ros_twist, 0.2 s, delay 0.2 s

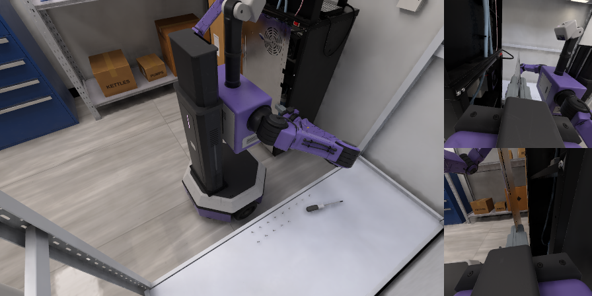R 397 39 517, 2 100 -1, 100 -2 8, 2. L 371 374 938, -2 -100 0, -100 2 -8, 6. Base. Camera -386 -649 1312, 32 57 -76, 85 -52 -3

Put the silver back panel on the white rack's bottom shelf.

right_twist: {linear: {x: 0.000, y: 0.000, z: 0.000}, angular: {x: 0.00, y: 0.00, z: 0.00}}
right_gripper: {position: 0.000}
left_twist: {linear: {x: 0.000, y: 0.000, z: 0.000}, angular: {x: 0.00, y: 0.00, z: 0.00}}
left_gripper: {position: 0.000}
cmd_vel: {linear: {x: -0.003, y: 0.000}, angular: {z: 0.00}}
